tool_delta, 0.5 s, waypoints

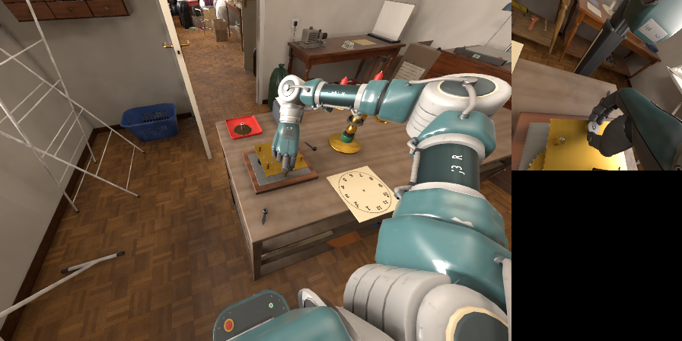R 105 424 379, 1 100 0, -19 1 -98, 16, tips 13 31 124, 23 61 125, 6 63 125, -10 43 56, -22 41 51. Base. Head -20 50. Camera 1356, 0 77 64, 100 0 0

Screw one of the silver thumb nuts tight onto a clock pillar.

R501499499499500621484t505504499i500495499m500497499r500499502l500500500 B500500500 E502497
